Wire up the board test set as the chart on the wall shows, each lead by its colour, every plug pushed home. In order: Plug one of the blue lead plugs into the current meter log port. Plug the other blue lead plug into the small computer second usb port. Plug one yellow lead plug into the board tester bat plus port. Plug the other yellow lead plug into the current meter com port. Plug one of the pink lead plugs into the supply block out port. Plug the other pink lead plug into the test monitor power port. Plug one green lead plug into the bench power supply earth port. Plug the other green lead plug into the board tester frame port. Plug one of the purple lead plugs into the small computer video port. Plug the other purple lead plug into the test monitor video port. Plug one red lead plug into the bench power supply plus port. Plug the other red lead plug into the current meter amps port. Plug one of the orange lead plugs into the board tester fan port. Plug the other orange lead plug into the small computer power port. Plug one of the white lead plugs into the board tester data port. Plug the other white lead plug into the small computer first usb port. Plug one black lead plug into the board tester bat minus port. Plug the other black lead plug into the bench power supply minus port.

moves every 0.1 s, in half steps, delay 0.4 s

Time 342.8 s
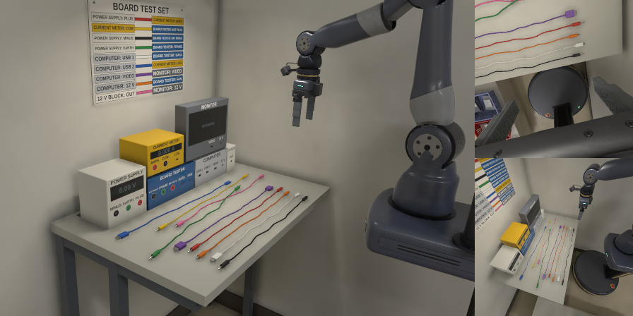C519 R554571553500600500547500588110e610475502

hold
R501494499500498503500
R500486494504498507500
R500472489507494515500
R501458482510490521500
R501450479512488525500
R498444476511488529500
R498444476512488531500
R498444476511488529500
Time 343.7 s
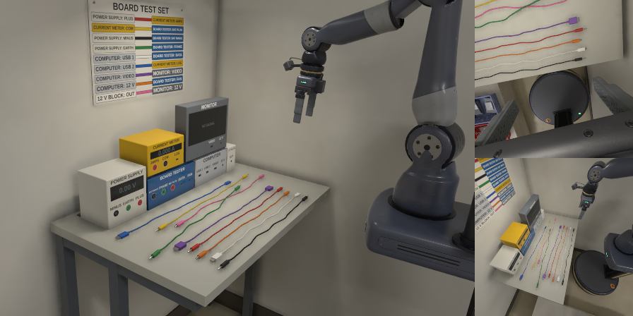C519 R554565551490599505543499590110e617474496

R497442475509488531500
R497442475509488531500
R499442475509488531500
R498444476508488530500
R497454480506490525500
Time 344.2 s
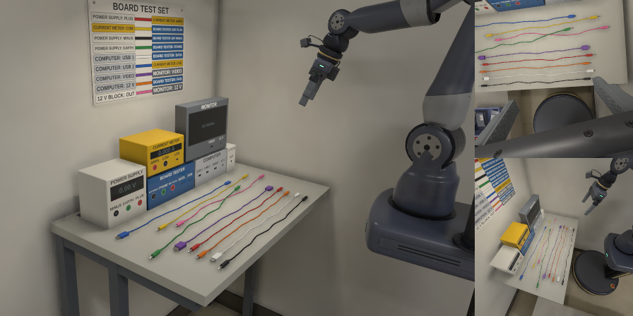C519 R553550544462592513532500595110e634474480

R498470487503494517500
R500484494500496508500
R501492499500498503500
hold
hold
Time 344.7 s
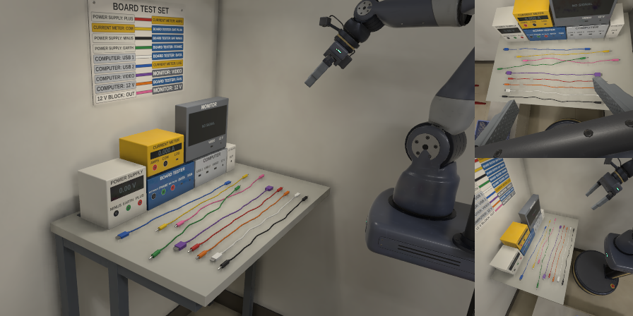C519 R553537538440579514523500597110e644477469

hold
B504504498
B513513492
B524524486
B532531482
R493502499 B533532482
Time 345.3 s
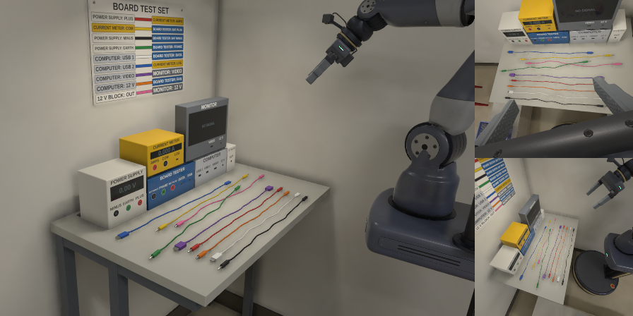C519 R553536538439578514522500597110e644478468

B528527484
B517517490
hold
hold
hold
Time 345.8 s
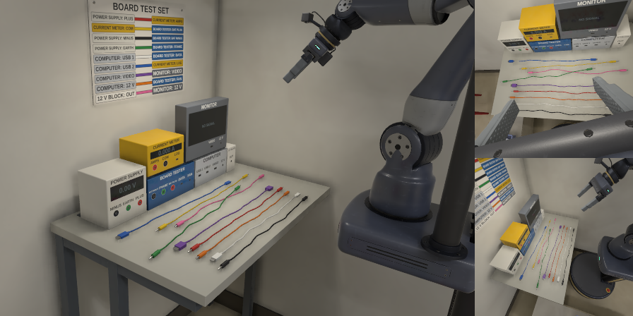C519 R534536537440578518528500596110e622478462

hold
hold
hold
hold
hold
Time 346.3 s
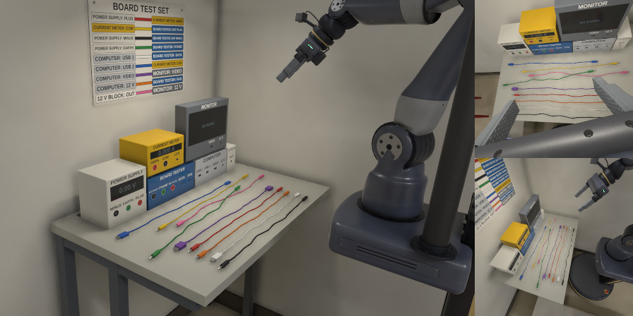C519 R534536537440578518529500596110e620478461

R500506500e500508500
R500516500e500516500
R502526501e500526500
R500534503e500536500
R499544502e500542500
R500548500e499542502
R502550501e499540502
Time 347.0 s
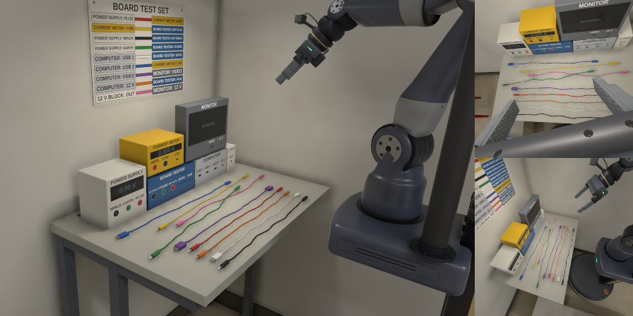C519 R533538537440578518529500596110e620481461

R502546501e500542500
R500542500e500542500
R500538500e500542500
R500540500e500542500
R500542503e500542500
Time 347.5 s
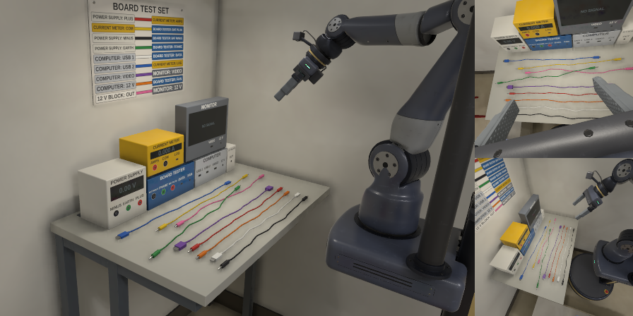C519 R534551537440578518529500596110e620492461

R500544503e500542500
R500540500e500542500
R500542500e500542500
R500538500e500540500
R502542501e500540500
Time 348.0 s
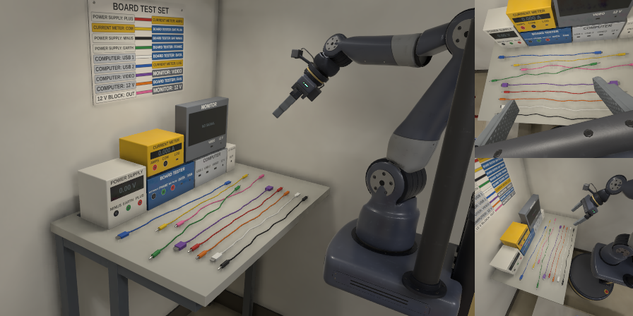C519 R534563537440578518529500596110e620503462

R502540501e500542500
R499540502e500542500
R500540500e500542500
R500540500e500542500
R502542501e500542500
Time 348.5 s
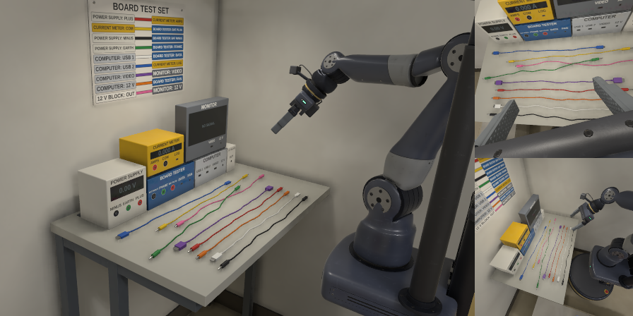C519 R534573537440578518529500596110e620512461

R502542501e500542500
R500540500e500542500
R499542502e500542500
R499542502e500542500
R502538501e500544500
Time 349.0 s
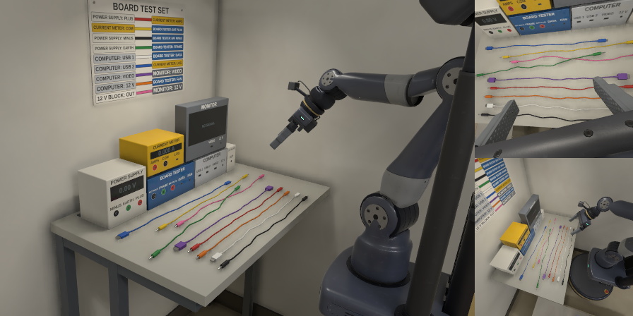C519 R534585537440578518529500596110e620526461

R502528501e503542497
R500518500e501530498
R500510500
hold
hold
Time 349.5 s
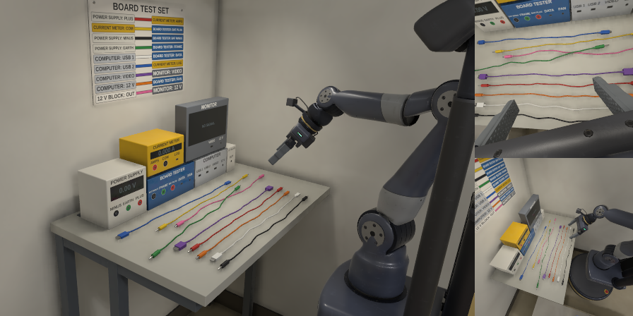C519 R534596537440578518529500596110e620538461

hold
hold
R496492505
R493484512500504500486
R488494521500516500500
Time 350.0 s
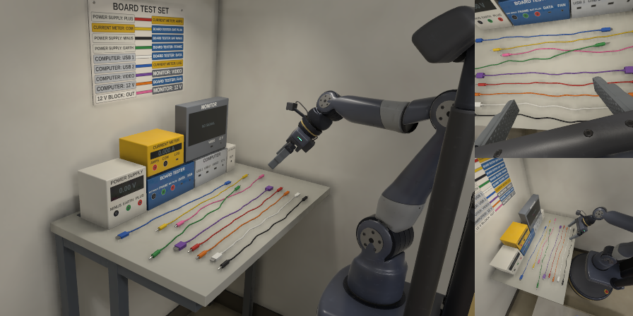C519 R534598537440578518529500596110e620539461

R483508530500530500474
R479518535502536501500
R476522538502536501478
R475524539502536501500
R474524541502536501481
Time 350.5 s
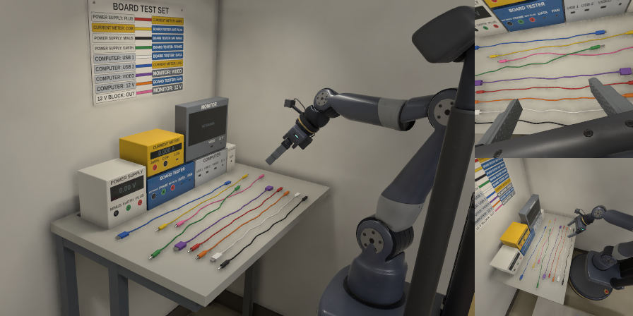C519 R531597541443578525540500592091e620538464

R475524542502536501500
R477524540500538503481
R478522539500538503500
R477522540502538501481
R478524539502536501500
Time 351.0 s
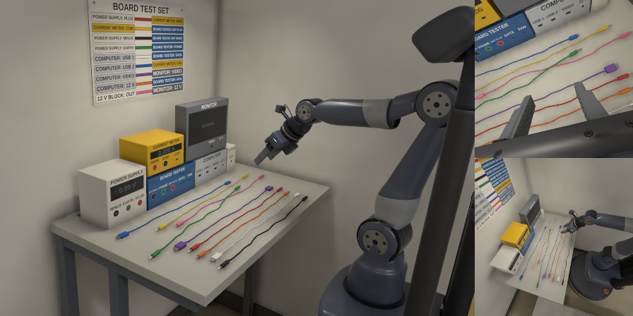C519 R524603552454577544568499573055e614536474

R478524539500536503487
R478524539502538501500
R478524539502538501500
R477526540502536501500
R477526540502536501500
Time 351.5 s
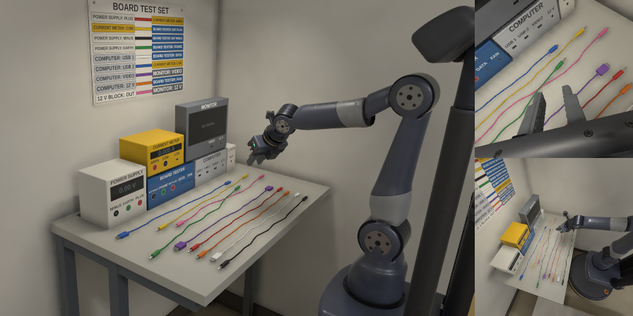C519 R519609562468576557587500549023e604535482

R477526540500538500500
R477526540500538500500
R478524539503536500500
R478524539503536500500
R478526539500536500500
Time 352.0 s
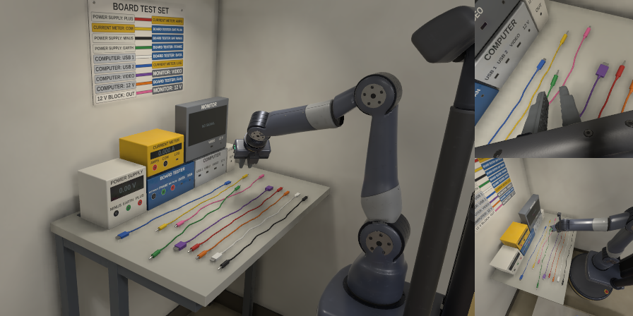C519 R512616574492576565599500512019e582538495

R478526539500536500500
R478526539503536500500
R478524539503536500500
R479522537502536501500
R479524535502536501500
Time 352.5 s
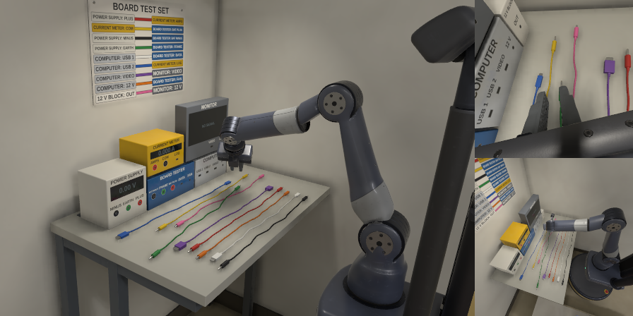C519 R505623584514575564598500478019e564547506

R483524527501528498500
R486524523501518498500
R491526521502510501500
R493526515
R496514507
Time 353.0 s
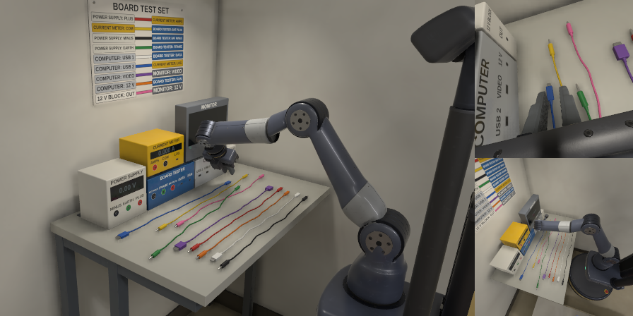C519 R499630594535574558586500448019e547562517

R499504502500498500500
hold
hold
hold
hold
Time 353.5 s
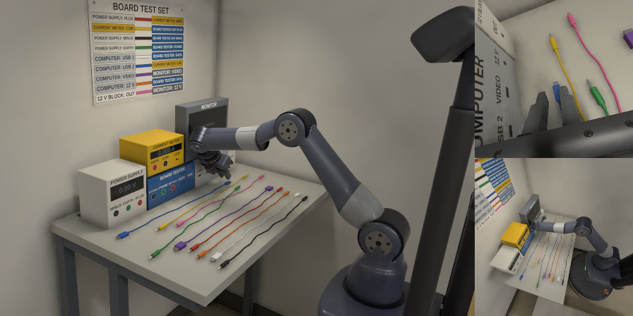C519 R498635597537574556583501445019e544567520

R503498500
R504496501
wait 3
R509512505
R515524510
R514528509500502500500
R506526502
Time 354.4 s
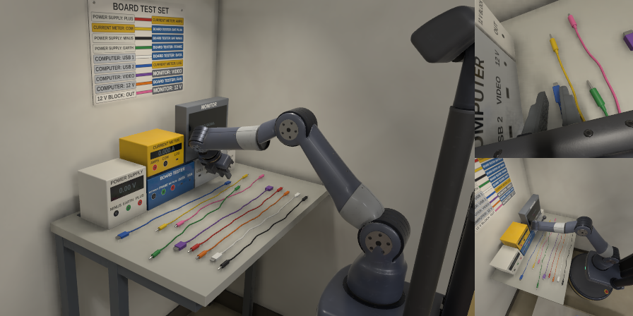C519 R498635597537574556584500445019e544567520

R503516500
hold
hold
R503500500499500502481
hold
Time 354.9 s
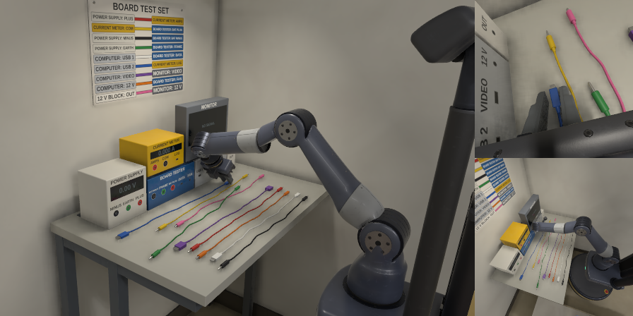C519 R500641599537574556583501444019e544568521

hold
hold
hold
hold
R502484501
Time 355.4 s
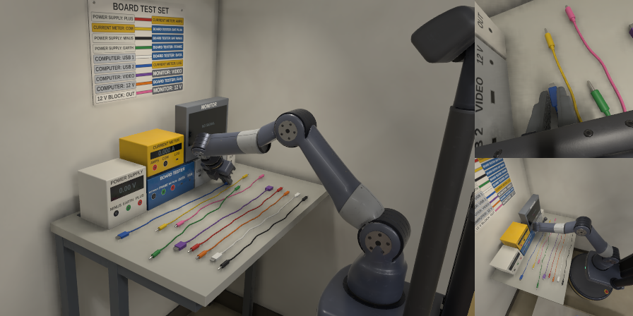C519 R500641599537574556583501444011e544568522

R502464501500498500500
R506436502499488502500
R509418502497476503500
R510406503496468505500
R510404503496464505500
R510404503496464505500
R509404502496464505500
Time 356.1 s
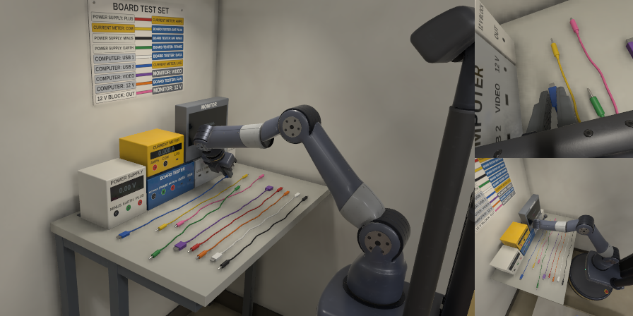C519 R501629599531575558588501452011e549561519

R505410494496464505500
R499424486496464505500
R491440474495464506500
R480454462492466509500
R471470450493466512500
